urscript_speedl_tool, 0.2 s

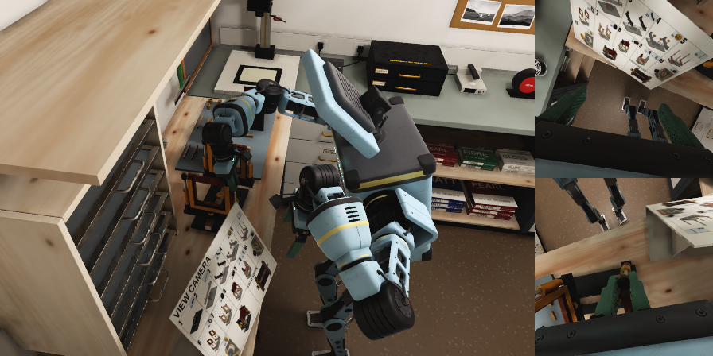R -79 927 967, 23 97 -5, -23 0 -97, 18. L 86 822 669, -26 97 -1, -4 0 100, 110. Base. Camera 1175, 2 68 73, 100 -3 0

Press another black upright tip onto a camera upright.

speedl(in_tool([-0.001, -0.003, -0.001, -0.01, -0.01, 0.00]), a=5) # right
rq_move(172) # right
speedl(in_tool([0.000, 0.000, 0.000, 0.00, 0.00, 0.00]), a=5) # left
rq_move(0) # left
set_base([0.000, 0.000, 0.00])
